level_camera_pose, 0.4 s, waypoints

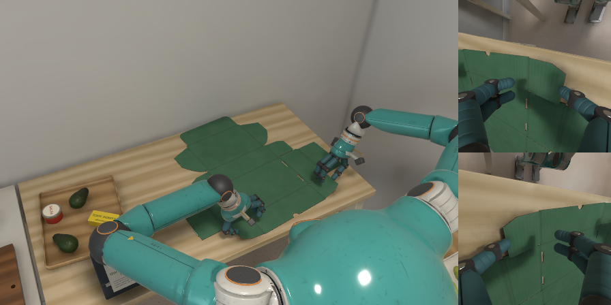R 349 983 971, -37 89 -26, -73 -45 -51, 66, tips 0 -46 139, 12 38 139, -12 38 139. L 80 984 784, 37 89 26, -73 45 -51, 66, tips 0 45 139, 12 -38 138, -12 -38 138. Base. Camera 1028, 2 67 74, 100 -3 0
R587746493463589474427455449066t500500500i500500500m500500500 L520746446537589526427545449066t500500500i500500500m500500500 B500500500

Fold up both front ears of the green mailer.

R581746485463589472428454449050t500519496 L515746442537589527427546449049t500483497 B499500500
